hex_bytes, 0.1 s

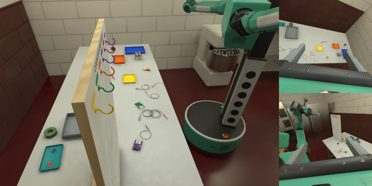R 438 9 1449, -28 7 -96, -96 1 29, 110. L 358 -11 981, -84 50 21, 11 -22 97, 110. Base. Camera 727, 0 59 80, 100 1 0

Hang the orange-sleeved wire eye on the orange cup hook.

8008008008008008000007F97F182080F7F07D9000800800800
